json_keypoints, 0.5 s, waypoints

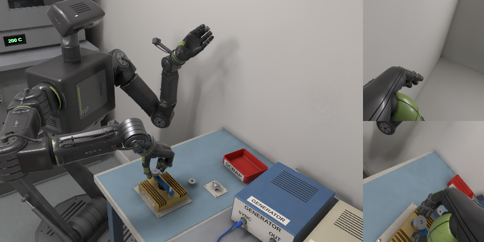R 458 -160 70, 0 -1 -100, 22 98 -1, 33, tips 15 23 124, 24 71 125, 7 71 125, -10 40 62, -22 39 56. L 418 143 394, 44 -83 33, -48 -53 -70, 96, tips 15 12 123, 21 -106 124, 4 -106 125, -13 -107 122, -28 -104 102. Base. Camera 861 -874 756, -35 78 -52, 90 44 5
{"right": {"points": [457.9, -159.1, 189.8, 452.4, -186.0, 70.0, 463.8, -134.4, 69.6], "thumb": [15.4, 22.9, 123.9], "index": [23.7, 70.7, 124.8], "middle": [6.6, 70.9, 125.0], "ring": [-9.7, 40.3, 61.7], "little": [-21.8, 39.2, 55.8]}, "left": {"points": [364.3, 243.3, 354.4, 389.5, 112.5, 353.2, 445.7, 174.0, 433.9], "thumb": [15.1, 12.0, 123.1], "index": [21.1, -105.7, 124.2], "middle": [4.0, -106.2, 125.3], "ring": [-12.5, -106.9, 121.5], "little": [-28.1, -104.4, 102.2]}, "base": [0.0, 0.0, 0.000]}

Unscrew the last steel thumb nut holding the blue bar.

{"right": {"points": [458.0, -159.4, 189.9, 434.4, -172.3, 70.0, 481.3, -147.0, 69.9], "thumb": [15.6, 22.2, 123.9], "index": [23.8, 70.5, 125.6], "middle": [6.5, 71.6, 125.0], "ring": [-9.7, 40.4, 65.7], "little": [-21.3, 39.2, 59.6]}, "left": {"points": [364.5, 243.6, 353.7, 389.8, 112.8, 352.5, 446.0, 174.3, 433.2], "thumb": [15.0, 12.0, 123.1], "index": [21.1, -105.6, 124.2], "ring": [-12.6, -106.9, 121.5]}, "base": [0.1, 0.1, 0.000]}
